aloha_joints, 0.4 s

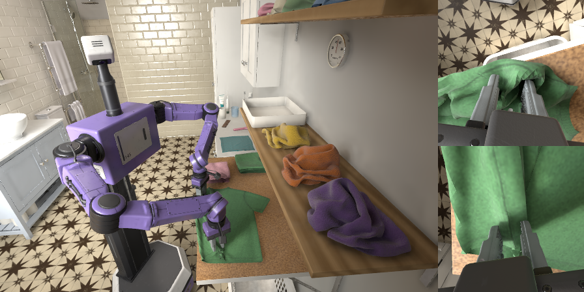R joints 77 28 83 76 -72 -89 -62, 562 -132 887, 0 0 -100, 68 74 0, 26. L joints 84 41 69 119 49 84 55, 376 111 892, 0 0 -100, 5 100 0, 32. Torso joints 838. Base. Camera 815 -671 1647, -35 81 -47, 93 38 -3
[1.474, 0.717, 1.197, 2.083, 0.858, 1.466, 0.961, 0.34, 1.347, 0.491, 1.442, 1.326, -1.259, -1.549, -1.075, 0.28, 0.838, 0.000, 0.000, 0.000]

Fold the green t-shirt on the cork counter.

[1.465, 0.715, 1.192, 2.080, 0.849, 1.456, 0.966, 0.34, 1.345, 0.488, 1.440, 1.322, -1.262, -1.543, -1.078, 0.28, 0.838, 0.000, 0.000, 0.000]
